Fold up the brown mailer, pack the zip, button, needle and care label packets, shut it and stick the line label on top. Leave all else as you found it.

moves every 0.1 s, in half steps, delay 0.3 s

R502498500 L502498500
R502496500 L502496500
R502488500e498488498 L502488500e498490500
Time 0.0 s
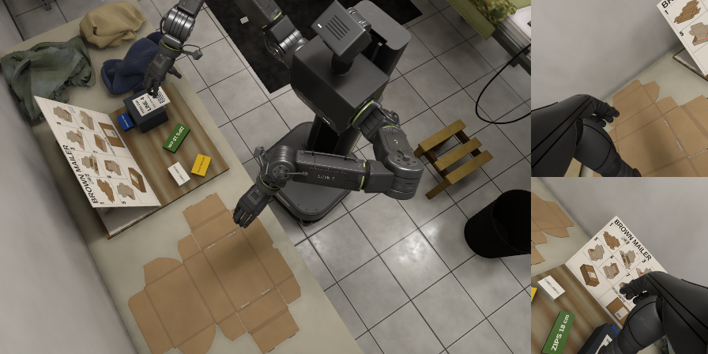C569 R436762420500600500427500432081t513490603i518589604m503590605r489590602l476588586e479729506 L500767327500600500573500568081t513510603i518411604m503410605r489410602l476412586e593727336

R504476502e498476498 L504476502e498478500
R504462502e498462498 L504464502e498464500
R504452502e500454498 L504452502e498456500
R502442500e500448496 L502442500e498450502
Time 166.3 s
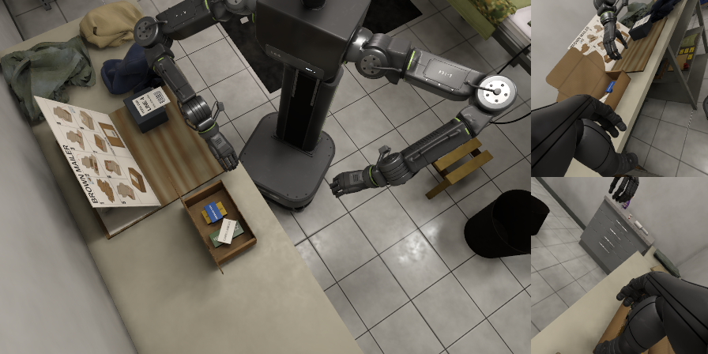C569 R481802378507599491564489424059t513504605i518576605m503575605r490577602l477577591e426757462 L571786347500600500600500497031t513482604i518439606m503439605r490439602l477437592e652713378

B517552448
B519556443
B520557441
B520558440
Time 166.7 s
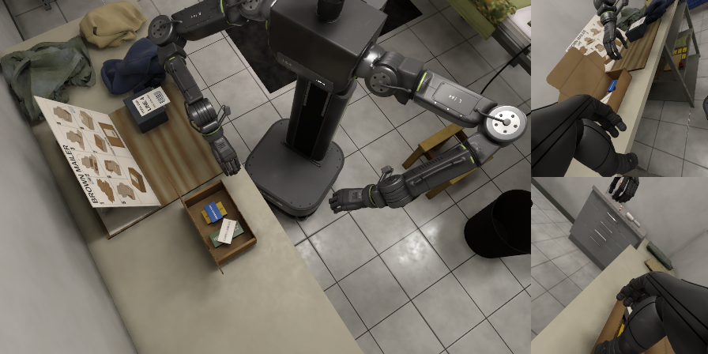C569 R485802373506599491555489417059t513504605i518576605m503575605r490577602l477577591e441757463 L570786331500600500599500486031t513482604i518439606m503439605r490439602l477437592e654713350

B520557441
B519554444
B517550449
B514544456
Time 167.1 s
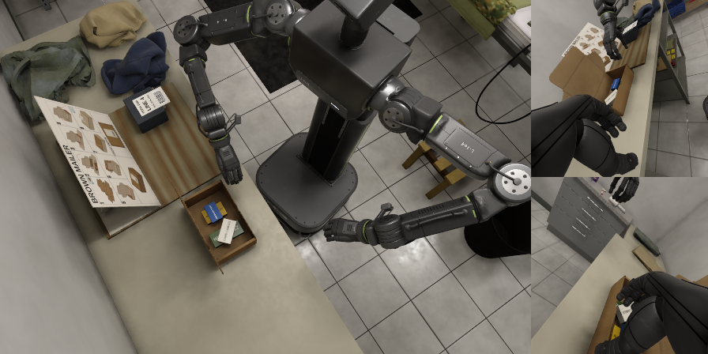C569 R487802365504599490538489408059t513504605i518576605m503575605r490577602l477577591e461757462 L563786309500600501595500468031t513482604i518439606m503439605r490439602l477437592e649713312

B512536464
B509526473
B505517482
B502507492
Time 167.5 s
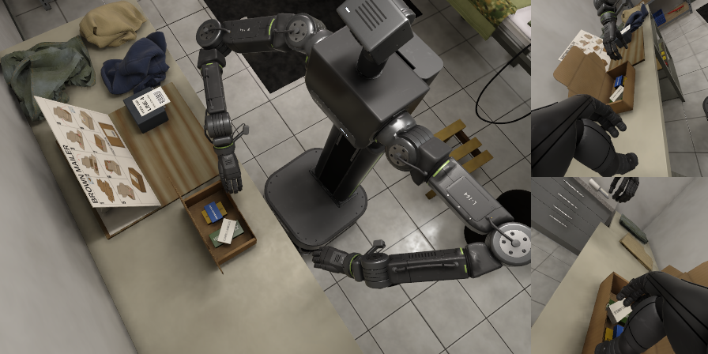C569 R488802358502599490524490404059t513504605i518576605m503575605r490577602l477577591e476757459 L555787291500600501589500454031t513482604i518439606m503439605r490439602l477437592e641713283

hold
hold
hold
hold
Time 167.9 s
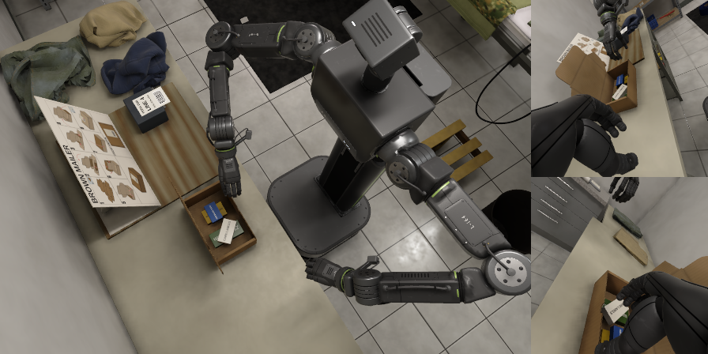C569 R488802356502599490520489403059t513504605i518576605m503575605r490577602l477577591e479757458 L552786286500600501587500450031t513482604i518439606m503439605r490439602l477437592e638713277

hold
hold
hold
hold
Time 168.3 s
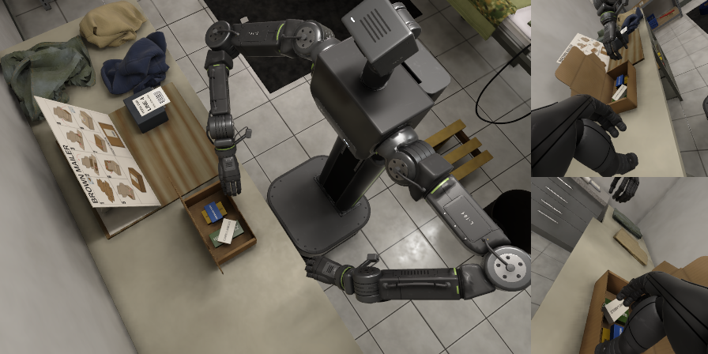C569 R488802357502599490520489403059t513504605i518576605m503575605r490577602l477577591e479757458 L552786287500600500587500450031t513482604i518439606m503439605r490439602l477437592e638713277

hold
hold
hold
R485478483496522504500t500503500i500496500m500497500r500496500l500497501 L485536521507482488500t500501500i500499500m500499500r500499500l500499500
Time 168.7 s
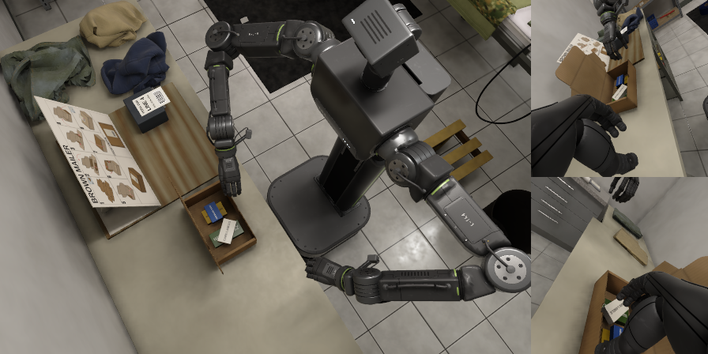C569 R488802357502599489520489403059t513504605i518576605m503575605r490577602l477577591e479757458 L552786287500600500587500450031t513482604i518439606m503439605r490439602l477437592e638713277

R468454466490546505500t500507500m500498500r500493500l500494501 L469572540514462477500t500502500i500498500m500498500r500498500l500498500
R453438457484560505500t500501500i500498500r500498500l500498501 L455590551518446477500
R449432459478564503500t500503500i500495500m500495500r500495500l500496500 L447584547517438485500t500502500i500498500m500498500r500498500l500498500
R448430465474564502500t500503500i500495500r500495500l500496500 L441568542514436493500
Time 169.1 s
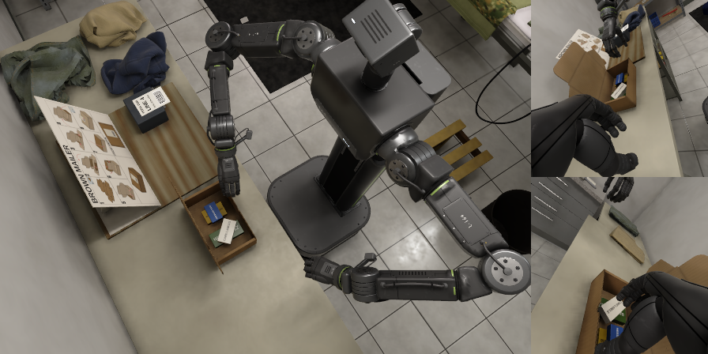C569 R485799354499599487509487401055t513506605i518573605m503574605r490573602l477574592e479758457 L550792290506600505591496459032t513483604i518438606m503438605r490438602l477436592e636720275

R448426473468562500500t500506500i500495500m500495500l500495500 L438554536512434499500t500502500r500498500
R447424478464558500500t500503500i500495500m500495500r500495500l500495499 L434540530512434503500t500501500l500499500
R447422484460556497500t500503500i500495500m500495500r500495500l499497498 L436528526514434505500t500501500i500499500m500499500l500499500
R447420490458556495500t500504500i500495500m500495500r500495500 L437520520513436509500t500501500r500499500l500499500
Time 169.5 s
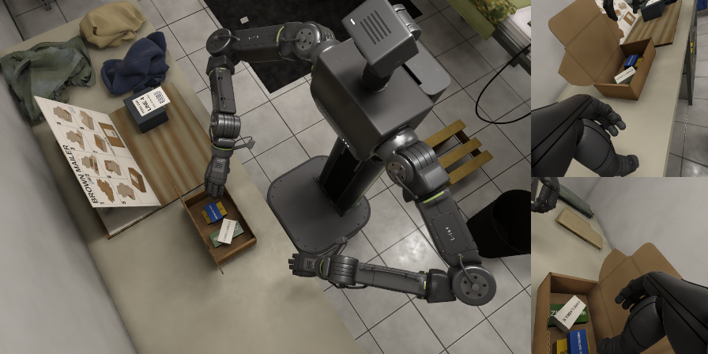C569 R476787346491596475471473408046t513510605i517568605m503569605r490568602l478567594e480762453 L539806297509598518600491495036t513485604i518437606m503436605r490436602l477435592e630743275

R448418497454556495500i500495500m500495500r500495500l499496499 L439514516513436515500i500498500m500498500r500499500l500499500
R452418503452552495500t500504500i500495500m500495500r500496500 L443510512515436519500t500501500l500499500
R454428503456546495500t500505500m500495500 L449506509515436521500t500501500r500499500l500499500
R458462473470530498500t500505500m500497500 L454500505517436523500t500501500l500499500
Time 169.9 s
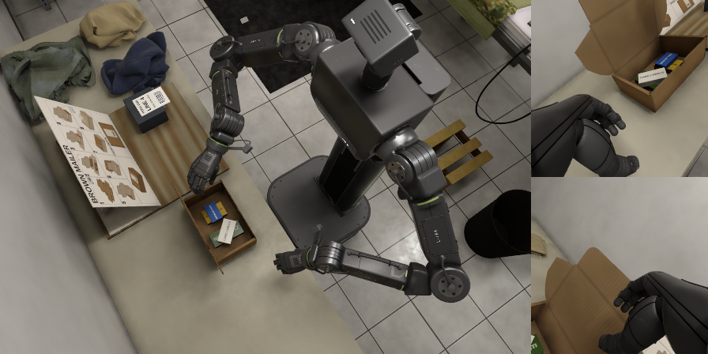C569 R466772343482588456442454433036t513514605i517562605m503563605r490562602l477563592e483768451 L527810301496596528594494534038t513486604i518436606m503435605r489435602l477434592e624759279

R462500441t500509498i500496499m500498499e504522434 L454496501518436525500t500502500i500499500r500499500l500499500
R468526432t500502500i500499500m500499500e502516436 L456490497520436527500t500501500
R478536444e505514452 L460488495520438529500t500501500m500499500r500499500l500499500
R486538465m500500501e508514472 L466484496518444529500t500501500
